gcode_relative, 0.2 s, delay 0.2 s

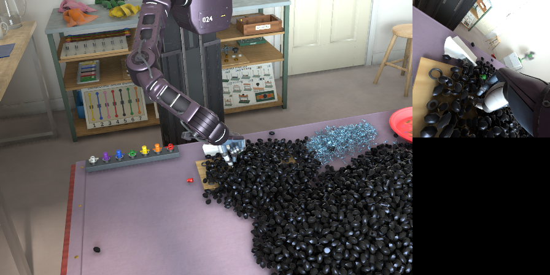R 488 -191 38, 16 13 -98, -48 87 4, 2, tips 13 28 104, 13 50 105, 5 37 62, -8 33 55, -18 33 50. Base. Camera 1402 -781 733, -76 42 -49, 52 85 -7

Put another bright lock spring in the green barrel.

G91 G1 X-0.2 Y0.3 Z-4.5 A0.2 B-0.1 C0.1 S2.2
